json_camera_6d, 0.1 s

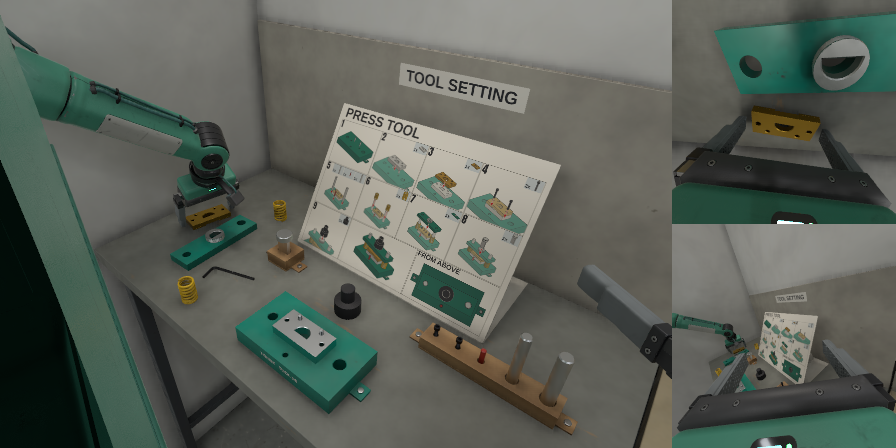R 268 44 362, -20 -49 85, 98 -6 19, 110. L -293 -29 989, -23 57 79, -79 36 -49, 108. Base. Camera 555, 0 -83 -56
{"right": {"position": [0.268, 0.044, 0.362], "rotation": [0.039, -0.869, -0.493, 0.980, -0.064, 0.190], "gripper": 0.110}, "left": {"position": [-0.293, -0.029, 0.989], "rotation": [0.566, 0.738, -0.368, -0.791, 0.360, -0.494], "gripper": 0.108}, "base": [0.000, 0.000, 0.000]}

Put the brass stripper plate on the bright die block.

{"right": {"position": [0.268, 0.044, 0.361], "rotation": [0.039, -0.868, -0.494, 0.980, -0.064, 0.190], "gripper": 0.110}, "left": {"position": [-0.292, -0.023, 0.992], "rotation": [0.565, 0.739, -0.367, -0.791, 0.360, -0.494], "gripper": 0.108}, "base": [0.000, 0.000, 0.000]}
